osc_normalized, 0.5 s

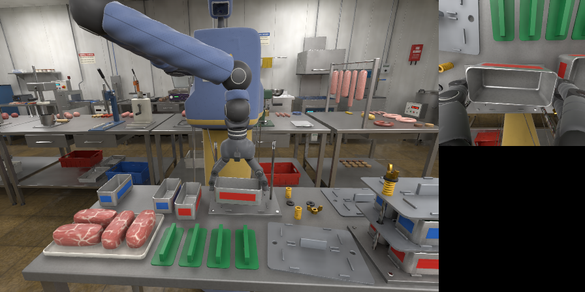R 577 119 118, -7 0 -100, 0 -100 0, 152, tips 0 -93 175, 15 87 177, -15 87 177. Base. Camera 1257 168 485, -94 -15 -31, -15 99 -2

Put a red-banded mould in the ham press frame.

[-0.165, 0.120, -0.175, -0.002, 0.007, 0.113, -0.87, 0.000, 0.000, 0.000, 0.000, 0.000, 0.000, 0.000, 0.000, 0.000, 0.000, 0.000, 0.000]
